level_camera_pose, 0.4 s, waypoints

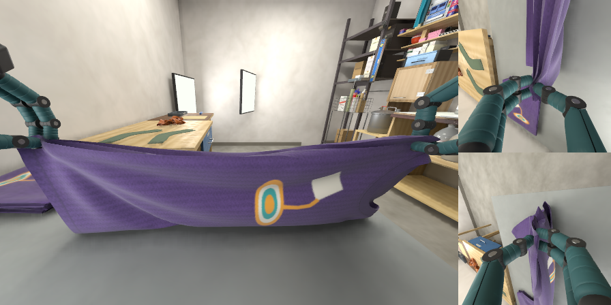R 311 64 235, -1 85 53, 1 53 -85, 0, tips 0 -8 142, 12 9 145, -12 9 145. L -303 62 231, 0 84 54, 0 54 -84, 0, tips 0 6 142, 12 -11 146, -12 -10 146. Base. Head 0 20. Camera 283, 0 34 94, 100 0 0
R578516309499585553501553415000t500500500i500500500m500500500 L424515308500584554500554416000t500500500i500500500m500500500 B500500500 E500500

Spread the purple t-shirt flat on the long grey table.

R578526297499593536501536407000t500526484i500480490m500479489 L424526297500593536500536407000t500477485i500523488m500523488
